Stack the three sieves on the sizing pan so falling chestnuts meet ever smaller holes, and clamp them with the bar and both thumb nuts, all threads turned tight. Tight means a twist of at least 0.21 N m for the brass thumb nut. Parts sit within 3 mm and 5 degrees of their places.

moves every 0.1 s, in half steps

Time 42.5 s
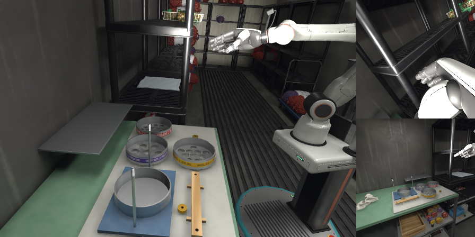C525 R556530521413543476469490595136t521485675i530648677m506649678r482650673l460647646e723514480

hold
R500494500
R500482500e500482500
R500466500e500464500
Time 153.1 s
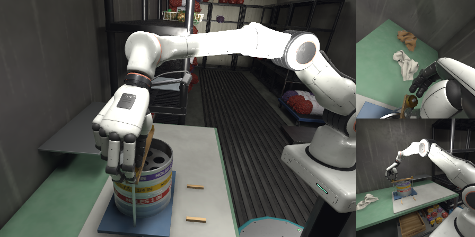C525 R480585352498600499478499402036t521538677i534596678m509595677r486557594l470555585e586518405

R502500501500462497500t500505499i500497500m500497500
R503500503500478497500t500506499i500496500m500496500
Rt500505500i500496500m500496500
Rt500503500i500496500m500496500
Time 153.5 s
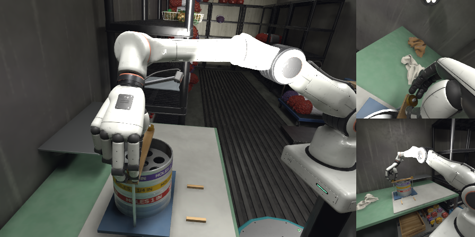C525 R480585352499600499492499400027t521543677i534591678m509591677r486557594l470555585e580528404

Rt500498500i500496500m500496500
Ri500496500m500496500
Ri500496500m500496500
Ri500496500m500501500
Ri500495500
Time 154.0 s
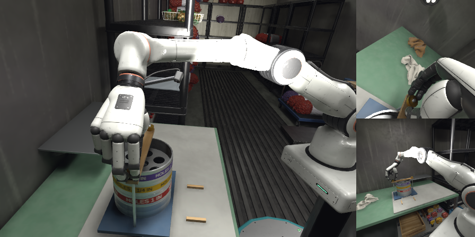C525 R480585352499600499492499400025t521541676i534586678m509588678r486557594l470555585e580529404

Rt501508499i499497499m500496499r500500499l500500499
Rt502520495i498492497m500490497r500500496l500500496
Rt503527491i497488495m500486495l501500496
R502496501500506500500t502519494i498491496m500491496r500500496l501501496
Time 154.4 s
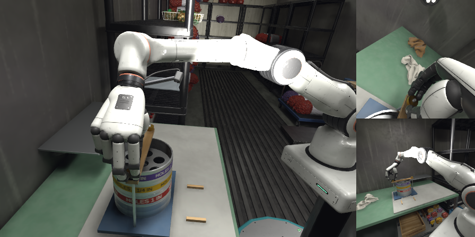C525 R480585352499600499492499400020t522545676i533585678m509586677r486557591l470556581e580529404

R502496501500524500500r500500496l501501496
R503496503500538500500i499491497r500500496
R503496503499546502500m499490496r500501496l500501497
R502496501500556503500t504520494i498491497m499488495r500501496l500501497
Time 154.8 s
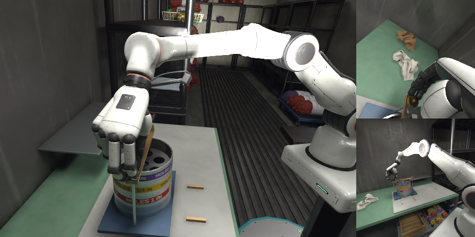C525 R480585352500600499468499405019t518545675i534584677m509588678r486557586l470557577e587517405

R502496501500566503500t506523493i498490497m499486494r500501496l500501497
R502496501500568503500t509525492i497488496m499485494r499501496l500501497
R500494503502560504500t511523493i498491497m499486494l500501497
R500494503502554504500t513524493i497491497m499485494r499502498l500501498
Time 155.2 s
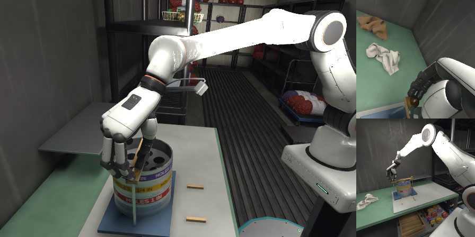C525 R481585351500600498428499430017t514547675i534582677m509587678r486558581l469558573e600504404

R500496503503552503500t514525492m499484493l500501499
R500496503502552501500r500502499
R499496504502552501500t514525491i497490496r500502499
R500496506503546503500
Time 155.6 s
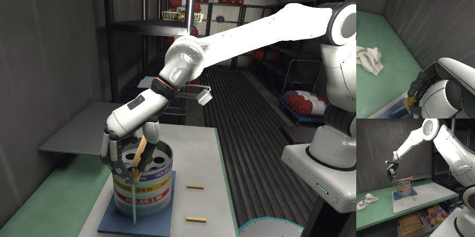C525 R481585351499600498408499462017t514547675i534582677m508588678r486561580l469559572e606500401

R500496506503528503500t516525491
R500496506502512501500
Rt518526491m499482492
hold
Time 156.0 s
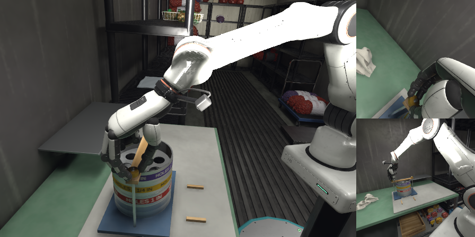C525 R481585350498600499404498472017t513547675i534582677m508588678r486561579l469560572e607499400

Rt514518495i498494498m500487495
Rt504505499i499498499m500496499
Rt500499500i500501500m500501500
R499496507t500499500i500501500m500501500
Rt500499500i500501500m500502500
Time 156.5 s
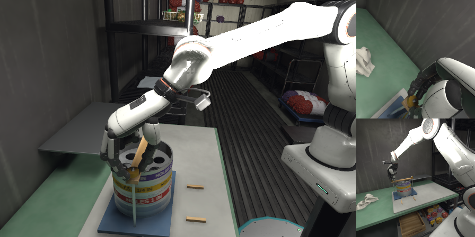C525 R480585351498600499404498473021t513544675i535585677m508589678r486561579l469560572e607499400

Rt500498500m500503500
Rt502494500i500507500m500506500r500499502l500499502
Rt505492501i500512500m500507500r500496505l501498505
Rt506494501i498512500r500497509l502496506
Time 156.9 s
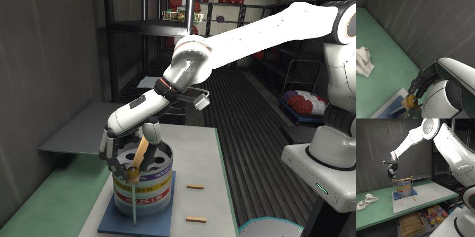C525 R480585351498600499404498474033t515539675i535592677m508595678r486559582l469558574e607499400

Rt505497501i499505500r500500506l501498507
R503492503t503499501r500500504
R503468503500496500500r500500503l500501504
R502446507500488500500r500500503l500500503
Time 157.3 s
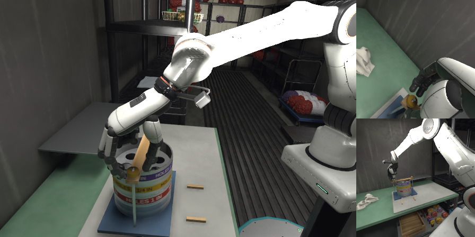C525 R481583351498600499404498473040t520536677i534597677m508597678r486558589l469556582e608499401

R503446521501478498500t501500500r500500503
R502456534501468496500r500500503
R503468545501464496500r500499502l501499501
R502474555501462496500
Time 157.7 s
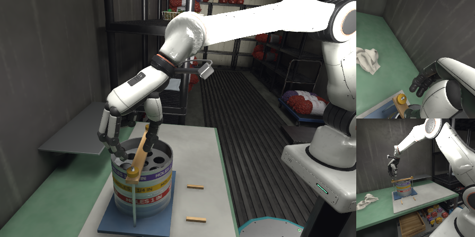C525 R481573358500600501412500453040t521536677i534597677m508597678r486558593l469556584e607498405

R504480565500460494500
R505486573500458494500
R507492583502454494500
R506496590502452494500
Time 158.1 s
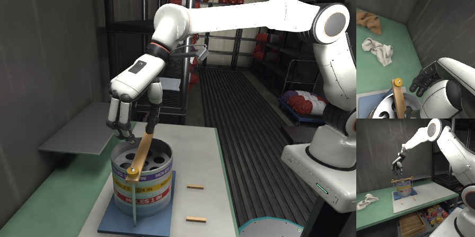C525 R482570373501600504431504427040t521536677i534597677m508597678r486557593l470555584e602501411

R507502596501452496500
R507508596500452497500
R506514593497452497500
R506520590496450499500t500499500i499501501m501501500
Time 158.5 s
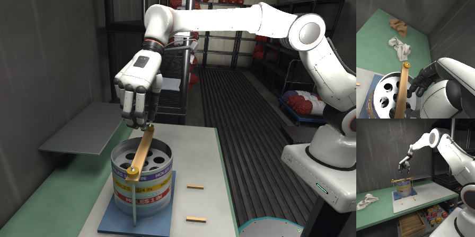C525 R483571393500600505462504407040t521536677i534597677m508597678r486557593l470555584e594508420

R505526586494448498500
R505532576494450498500
R505542558494456498500
R504542538495466496500
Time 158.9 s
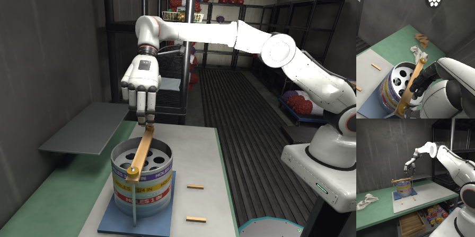C525 R483578408497600500498500400042t521535677i533598678m509598678r486557593l470555584e582523428

R505528518498482496500
R505512504
hold
hold
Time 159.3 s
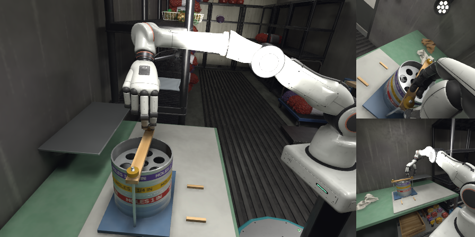C525 R483582411498600499506499400042t521535677i533598678m509598678r486557593l470555584e578530430

hold
hold
R504500501
R504502501
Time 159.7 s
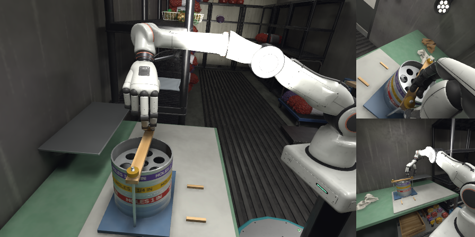C525 R484582411499600499506499400042t521535677i533598678m509598678r486557593l470555584e578530430

R503500500
hold
hold
R503500500t500501500i500499500m500499500
R503506500
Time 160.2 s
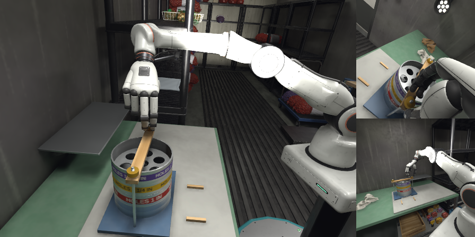C525 R483582411499600499506499400042t521535677i533598678m509598678r486557593l470555584e578530430

R504514498
R504514498
R503510500t500503500i500496500m500497500
Rt500505500i500494500m500494500
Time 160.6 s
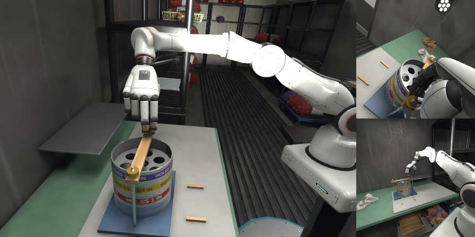C525 R484585411499600499506499400039t521536677i533596678m509597678r486557593l470555584e579530429

Rt500505500i500494500
Rt500504500i500494500m500494500
Rt500504500i500494500m500494500
Rt500504500i500494500m500494500
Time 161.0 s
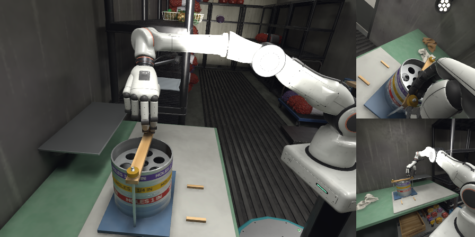C525 R484586411499600499506499400025t521542677i533588679m509589678r486557593l470555584e579529429

Rt500504500i500493500m500498500
Rt500505499i500496499m499496499
Rt501516495i499492497m499491496r500500497l500501497
Rt502522493i498490496m499489495r500500496l501501496
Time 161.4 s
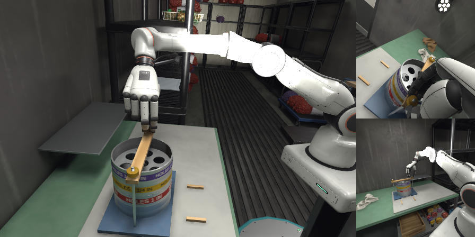C525 R484586411499600499506499400020t521544677i534585679m509586678r486557593l470555584e579529429

R503498500500502500500i498490496r500500496
R503498500500520500500t502521494i498488496m500489496r500500496l501501496
R503498500500538500500r500500496
R504498501502544501500t503523493i498488496m500489496r500501496l501501497
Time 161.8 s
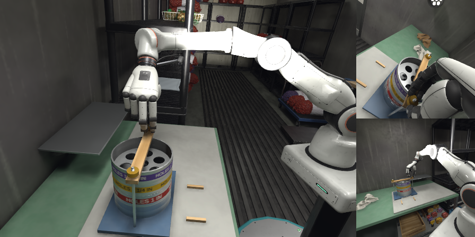C525 R484586411500600499492499400018t519545676i534584678m509586678r486557587l470557578e583522429

R503498500502548501500t505527491i497486495m499486494r500501496l500501497
R503498500500558503500t508530489i496485495m499484493r499501496l500501497
R503498500500570503500r499501496l500501497
R503498500500576503500l500501497
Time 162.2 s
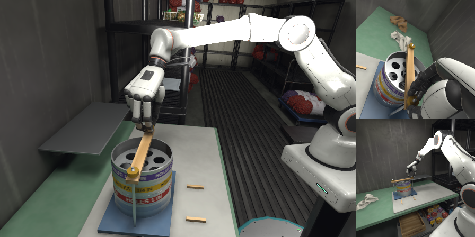C525 R484586410500600499451499413017t518546676i534583678m509586678r486558582l469558575e596506427

R503498500502574504500r500502498l500501498
R503498500503570503500
R502498501503566503500t511530489r500502498
R503498503503556503500
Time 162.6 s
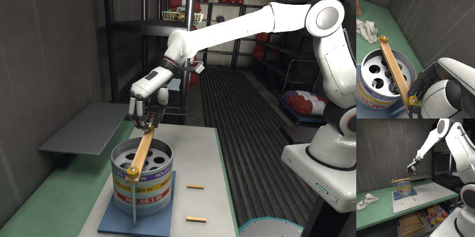C525 R484586410500600499414499449017t518546676i534583678m509586678r486560580l469559573e609496423

R504498501503548503500
R504498501502546501500
R504498501503546500500
R504498498503544500500t509529490i496483494
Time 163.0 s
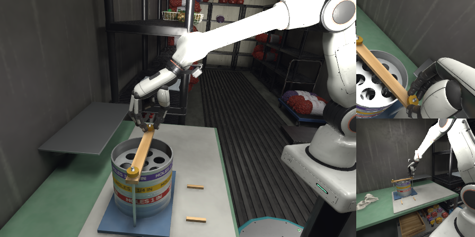C525 R484585410498600499401498483017t520547676i534584678m509586678r486561579l469559572e615492419

R504498498503544500500
R504498498503544500500
R504498498503544500500
R504498498501546498500
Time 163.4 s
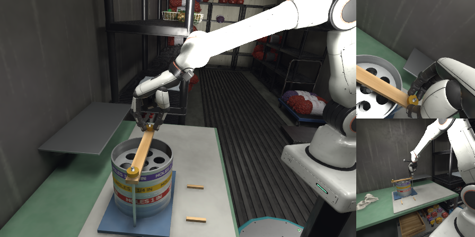C525 R484585410498600499401498515017t521547676i534585679m509586678r486561579l469559572e617491416

R504498498503550497500
R503498500504554498500
R503498500503560500500
R503498500501572498500
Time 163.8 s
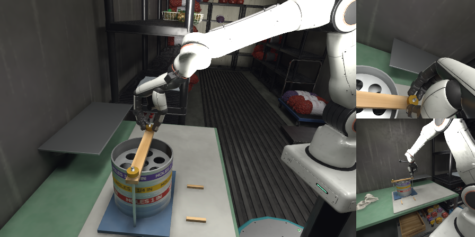C525 R484586410497600499415498553017t521546676i534585679m509586678r486561579l469559572e614493412

R501498498503578497500
R503498497503556497500
R504498498
Rt507528490i497482493m499485494
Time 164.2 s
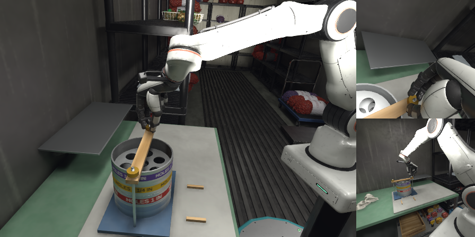C525 R484586410498600500441499581014t521548676i533583678m509584678r486561579l469559572e607498407

R504498501501502498500
hold
R503498500
R503498500500504500500
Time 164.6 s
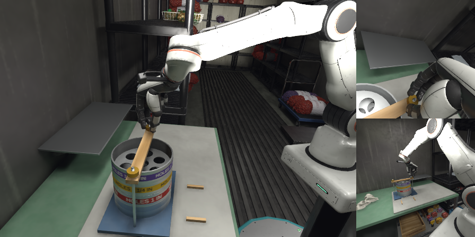C525 R484586410498600500441499581016t522547676i535584679m508585678r486561579l469559572e607498407

R503498500500532500500
R503498500498564499500
R503498500500560497500
R506498500501530498500t511530489m500482492
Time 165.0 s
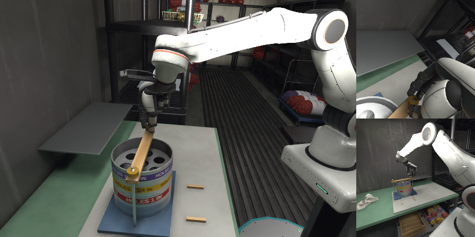C525 R483585410498600500471499596016t518547676i535583678m508586679r486561579l469559572e599505404

hold
hold
R504498501498502499500t512530489
hold
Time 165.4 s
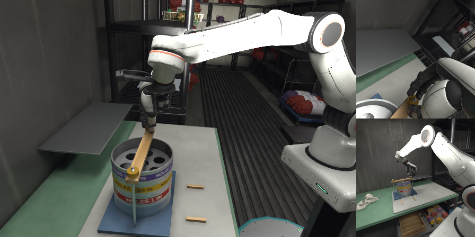C525 R483585410498600501474499596016t518547676i535583678m509587679r486561579l469559572e598506403

hold
R504498501500532500500t513530489i495481492
R504498501500558500500
R504498501500546497500
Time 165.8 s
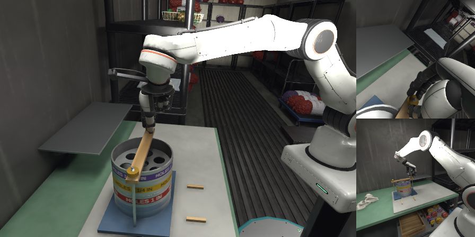C525 R483585410498600501494499600016t516547676i536582678m510587679r486561579l469559572e592512402

Rt517531489i494482493m498480491
hold
hold
Rt512525492i496486495m499484494
R507500501t505510498i498494499m500494498
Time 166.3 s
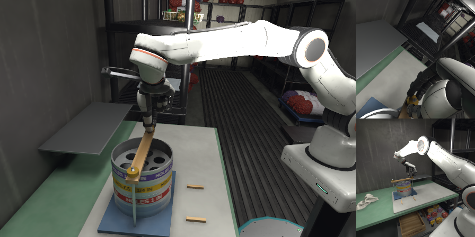C525 R483585410499600501501499600016t519547676i535582678m509587679r486561579l469559572e589516401

R507500501500504500500t500500499i500500499m500500499
Rt500500499i500501499m500500499
Rt501499499i499501499m500500499
Rt501499500i499500500m500501500
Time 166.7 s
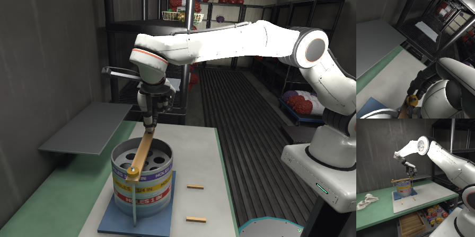C525 R484585410499600501502499600022t518544676i536586678m509588679r486561579l469559572e589516401

Rt501497500i499503499m500504499r500499501l500499501
Rt502490500i498511499m500509499r500498506l501497504
Ri498513499l501497508
Rt502495501i498509500r500498509l500499505
